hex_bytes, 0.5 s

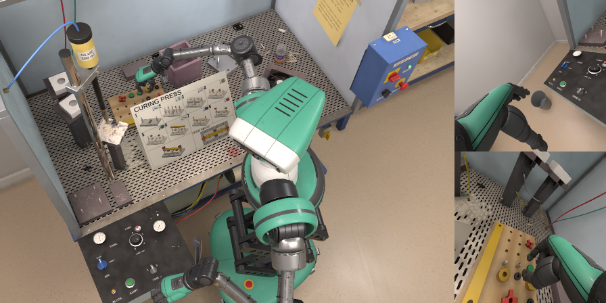R -302 1660 1310, -5 100 0, -99 -5 -9, 10, tips 15 29 124, 15 64 126, 6 44 74, -10 40 66, -22 39 59. L -112 1503 396, 0 100 0, 99 0 17, 96, tips 15 12 123, 21 -106 124, 4 -106 125, -13 -107 122, -28 -104 102. Base. Camera 1758, 3 86 52, 100 -4 0

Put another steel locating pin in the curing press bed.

7D187B9B881180F790E54800800800800800800800800800800800800800800800800800800800800800000800800800800800800800800800800800800800800800800800800
